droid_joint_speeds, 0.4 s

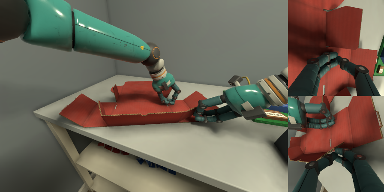R joints 62 79 -79 121 -125 24 -11, 446 -176 869, 44 53 -72, 5 -82 -57, 0, tips 0 -4 144, 12 5 146, -12 4 146. L joints 86 13 -82 48 -82 46 -37, 583 -129 838, 19 -48 -86, 6 -86 50, 0, tips 0 6 143, 12 -4 146, -12 -2 145. Torso joints 483. Base. Head 0 28. Camera 199 0 1066, 88 0 -47, 0 -100 0

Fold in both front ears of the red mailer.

[0.05, -0.03, -0.01, -0.04, 0.06, 0.01, -0.04, 1.00, 0.000, 0.000, 0.000, 0.000, 0.000, 0.000, 0.000, -0.004, 0.001, -0.01, 0.00, 0.00, -0.01, 0.00, 0.00, -0.01, 1.00, 0.000, 0.000, 0.000, 0.000, 0.000, 0.000, 0.000, 0.000, 0.000, 0.000, 0.000, 0.000, 0.000, 0.00, 0.00]
